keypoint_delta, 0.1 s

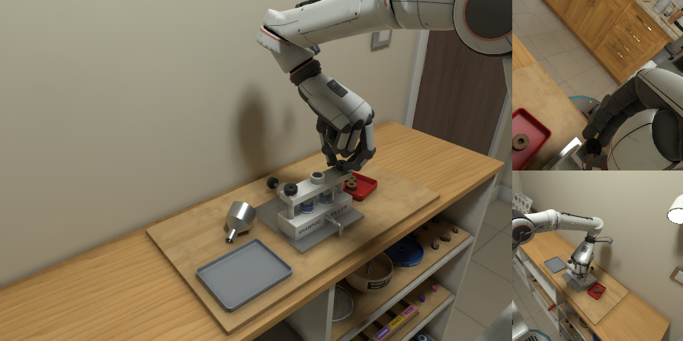R 169 429 739, 1 100 2, 84 0 -55, 17, tips 17 45 177, 34 83 178, 9 85 178, -15 61 79, -31 59 72. Base. Camera 577, -2 52 85, 100 4 0

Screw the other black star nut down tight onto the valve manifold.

R501500500518499496478500499t506520494i498491497m499492496r500501500l501500500 B500500500
